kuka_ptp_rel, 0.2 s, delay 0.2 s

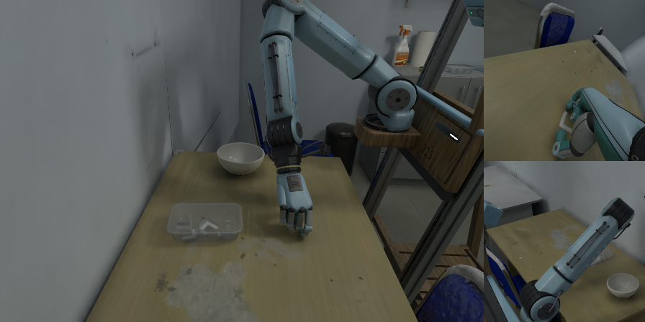R joints 3 52 51 126 -34 4 -41, 544 312 -1, 0 0 -100, -24 97 0, 28, tips 16 17 106, 16 77 107, 6 43 74, -10 41 66, -22 39 60. Torso joints 536. Camera 660 990 524, 3 -89 -45, -100 -5 2

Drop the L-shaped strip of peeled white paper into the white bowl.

GRIP(24.6)
SET_thumb({thumb_x 1.1, thumb_y 3.2, thumb_z 0.0})
SET_index({index_x 0.1, index_y -3.7, index_z 0.3})
